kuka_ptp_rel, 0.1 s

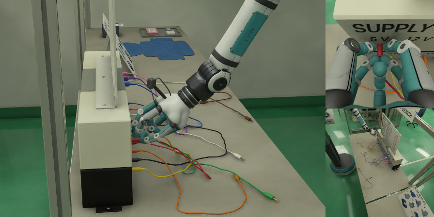R joints 20 70 80 140 24 -12, 792 -197 180, 76 0 -65, -53 -58 -61, 21, tips 0 -25 147, 23 -7 147, 4 8 145, 13 -17 93, -10 -1 145. Torso joints 970. Base. Camera 893 1022 716, -12 -93 -35, -99 13 0

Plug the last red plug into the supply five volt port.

PTP_REL {A1 0.02, A2 -0.01, A3 0.10, A4 0.10, A5 0.07, A6 -0.12}
GRIP(16.9)
